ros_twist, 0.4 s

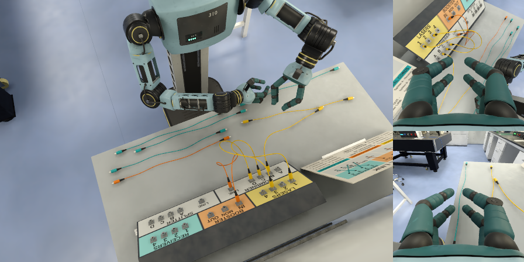R 354 174 96, -14 93 -33, 99 15 0, 14, tips 19 -15 131, 19 15 131, -19 15 131, -19 -14 131. L 524 108 298, 38 -58 -72, -83 -55 1, 19, tips 19 18 131, 19 -18 131, -19 -18 131, -19 18 131. Base. Camera 827 -285 1075, -37 12 -92, 37 93 -3

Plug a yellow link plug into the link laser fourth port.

right_twist: {linear: {x: 0.000, y: -0.001, z: -0.010}, angular: {x: 0.00, y: 0.00, z: 0.00}}
right_gripper: {position: 0.014}
right_thumb: {thumb_x: 0.000, thumb_y: 0.000, thumb_z: 0.000}
right_index: {index_x: 0.000, index_y: 0.000, index_z: 0.000}
right_middle: {middle_x: 0.000, middle_y: 0.000, middle_z: 0.000}
right_ring: {ring_x: 0.000, ring_y: 0.000, ring_z: 0.000}
left_twist: {linear: {x: -0.001, y: -0.003, z: 0.000}, angular: {x: -0.01, y: -0.01, z: -0.03}}
left_gripper: {position: 0.019}
left_thumb: {thumb_x: 0.000, thumb_y: 0.000, thumb_z: 0.000}
left_index: {index_x: 0.000, index_y: 0.000, index_z: 0.000}
left_middle: {middle_x: 0.000, middle_y: 0.000, middle_z: 0.000}
left_ring: {ring_x: 0.000, ring_y: 0.000, ring_z: 0.000}
cmd_vel: {linear: {x: 0.000, y: 0.000}, angular: {z: 0.000}}
